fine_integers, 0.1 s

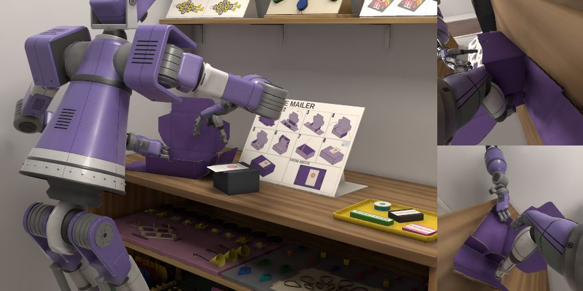R 508 -34 138, 17 14 -97, -1 99 14, 96, tips 15 -12 123, 24 106 124, 6 106 125, -10 40 66. L 527 183 37, 90 3 -43, -3 100 0, 0, tips 18 -36 106, 19 -50 108, 7 -45 63, -11 -43 56. Base. Camera -1252 -1174 524, 83 52 -19, 53 -85 0
50845,-3437,13773,-14,29634,2170,9600,1475,-1220,12299,2362,10608,12380,638,10607,12550,-975,4031,6597,52710,18340,3656,-336,20204,207,0,1758,-3608,10647,1949,-4983,10751,679,-4532,6254,-1068,-4334,5596,0,0,0

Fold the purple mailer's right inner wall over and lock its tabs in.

50931,-4018,13662,-64,29636,2319,9600,1474,-964,12402,2386,10050,12492,619,10384,12548,-974,4040,6564,52604,18326,3328,-320,20118,221,0,1960,-5205,9750,2332,-3417,9367,678,-4544,6262,-1067,-4342,5599,-15,15,1
